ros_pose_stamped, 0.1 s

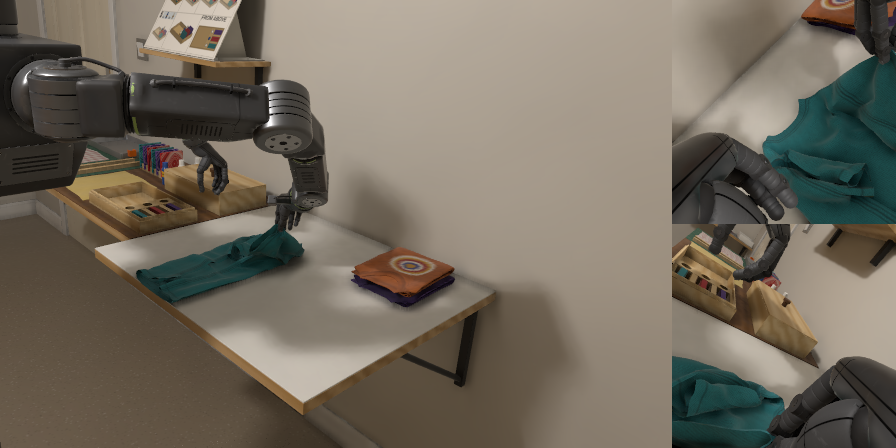R 572 -112 905, 2 29 -96, 46 85 26, 0, tips 13 37 105, 18 44 106, 3 40 106, -10 38 102, -24 40 92. L 514 94 954, -27 -9 -96, -93 28 24, 27, tips 13 -20 104, 17 -59 105, 3 -59 105, -10 -59 102, -23 -60 91. Base. Camera -248 -1037 1385, 69 63 -35, 69 -72 7
right_pose: {position: {x: 0.5721, y: -0.1117, z: 0.9050}, orientation: {x: -0.238, y: -0.960, z: -0.144, w: 0.023}}
right_gripper: {position: 0.0000}
right_thumb: {thumb_x: 0.0129, thumb_y: 0.0373, thumb_z: 0.1048}
right_index: {index_x: 0.0185, index_y: 0.0443, index_z: 0.1061}
right_middle: {middle_x: 0.0034, middle_y: 0.0405, middle_z: 0.1056}
right_ring: {ring_x: -0.0105, ring_y: 0.0377, ring_z: 0.1019}
right_little: {little_x: -0.0236, little_y: 0.0400, little_z: 0.0921}
left_pose: {position: {x: 0.5142, y: 0.0935, z: 0.9540}, orientation: {x: 0.599, y: -0.787, z: -0.048, w: 0.137}}
left_gripper: {position: 0.0265}
left_thumb: {thumb_x: 0.0127, thumb_y: -0.0197, thumb_z: 0.1042}
left_index: {index_x: 0.0175, index_y: -0.0587, index_z: 0.1050}
left_middle: {middle_x: 0.0034, middle_y: -0.0590, middle_z: 0.1052}
left_ring: {ring_x: -0.0102, ring_y: -0.0594, ring_z: 0.1020}
left_little: {little_x: -0.0231, little_y: -0.0604, little_z: 0.0915}
base: {forward: 0.0000, left: 0.0000, turn_left: 0.000}

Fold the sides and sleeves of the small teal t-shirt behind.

right_pose: {position: {x: 0.5852, y: -0.1161, z: 0.9150}, orientation: {x: -0.172, y: -0.977, z: -0.120, w: 0.038}}
right_thumb: {thumb_x: 0.0190, thumb_y: 0.0777, thumb_z: 0.0768}
right_index: {index_x: 0.0150, index_y: 0.0190, index_z: 0.0921}
right_middle: {middle_x: 0.0045, middle_y: 0.0277, middle_z: 0.0978}
right_little: {little_x: -0.0235, little_y: 0.0400, little_z: 0.0921}
left_pose: {position: {x: 0.5142, y: 0.0936, z: 0.9540}, orientation: {x: 0.599, y: -0.787, z: -0.048, w: 0.137}}
left_gripper: {position: 0.0264}
left_thumb: {thumb_x: 0.0127, thumb_y: -0.0198, thumb_z: 0.1042}
left_middle: {middle_x: 0.0033, middle_y: -0.0589, middle_z: 0.1052}
left_little: {little_x: -0.0236, little_y: -0.0603, little_z: 0.0920}
base: {forward: 0.0002, left: 0.0000, turn_left: 0.000}
